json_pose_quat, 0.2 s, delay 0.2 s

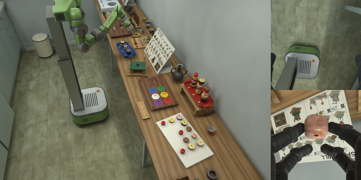R 591 -49 1136, 52 -26 -82, 44 90 -1, 29, tips 18 -22 147, 18 24 147, -18 15 145, -18 -13 145. L 95 750 1008, 0 0 -100, 100 10 0, 126, tips 18 74 147, 18 -74 147, -18 -74 147, -18 74 147. Base. Camera 106 -1792 2141, 19 68 -71, 96 -27 0
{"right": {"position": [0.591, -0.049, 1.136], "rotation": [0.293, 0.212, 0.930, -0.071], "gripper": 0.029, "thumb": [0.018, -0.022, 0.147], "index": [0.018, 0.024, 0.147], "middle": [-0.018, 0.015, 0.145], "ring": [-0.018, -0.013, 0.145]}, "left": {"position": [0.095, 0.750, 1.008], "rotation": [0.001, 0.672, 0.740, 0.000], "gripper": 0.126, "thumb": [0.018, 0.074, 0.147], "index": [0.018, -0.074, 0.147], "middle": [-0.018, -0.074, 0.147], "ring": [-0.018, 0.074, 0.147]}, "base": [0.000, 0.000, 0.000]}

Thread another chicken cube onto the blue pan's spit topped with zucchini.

{"right": {"gripper": 0.014, "thumb": [0.018, -0.015, 0.145], "index": [0.018, 0.014, 0.145], "middle": [-0.018, 0.014, 0.145]}, "left": {"position": [0.096, 0.750, 1.008], "rotation": [0.000, 0.672, 0.740, 0.000]}, "base": [-0.002, 0.037, 0.000]}
